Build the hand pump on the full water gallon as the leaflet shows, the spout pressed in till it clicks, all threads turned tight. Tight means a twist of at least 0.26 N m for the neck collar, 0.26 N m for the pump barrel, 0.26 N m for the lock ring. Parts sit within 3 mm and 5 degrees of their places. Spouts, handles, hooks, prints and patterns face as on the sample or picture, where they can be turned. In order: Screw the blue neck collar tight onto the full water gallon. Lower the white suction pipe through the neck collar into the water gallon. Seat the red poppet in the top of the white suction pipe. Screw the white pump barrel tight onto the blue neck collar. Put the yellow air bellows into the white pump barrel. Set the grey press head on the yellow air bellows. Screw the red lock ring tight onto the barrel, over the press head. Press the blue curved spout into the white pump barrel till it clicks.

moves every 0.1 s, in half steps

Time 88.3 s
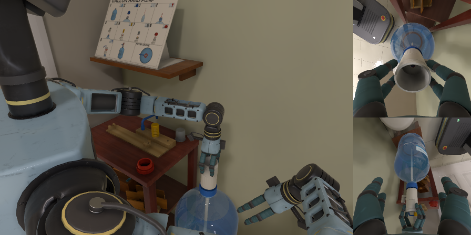C528 R563638370469584545417500444112t519434631i519566631m481566631r481434631e542574280 L531639418500600500529500596056t519536631i519464631m481464631r481536631e456579433

L497498500500348500500
L497498500500348500500
L497500500500350500500
L497500500500350500500
L497500500500350500500
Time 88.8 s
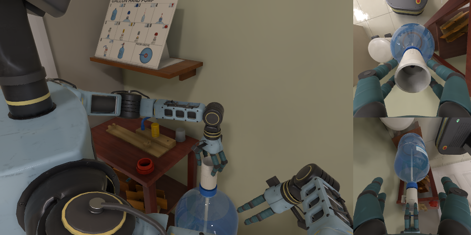C528 R563638370469584545417500444112t519434631i519566631m481566631r481434631e542574280 L531639418500600499432500573056t519536631i519464631m481464631r481536631e456581432

L497500500500348500500e501514492
L497498500500348500500
L497498500500348500500
L497498500500348500500
L497500500501350502500
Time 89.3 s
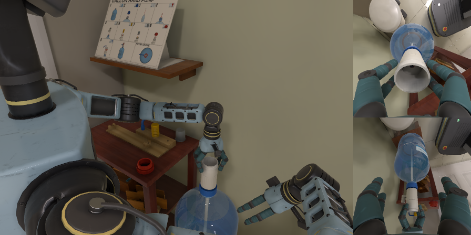C528 R563638370469584545417500444112t519434631i519566631m481566631r481434631e542574280 L531639418500600499402500478056t519536631i519464631m481464631r481536631e455585431

L497500500501350502500
L497500500503350500500e503516488
L497500500502348499500
L499498498502348499500
L496498498500348500500
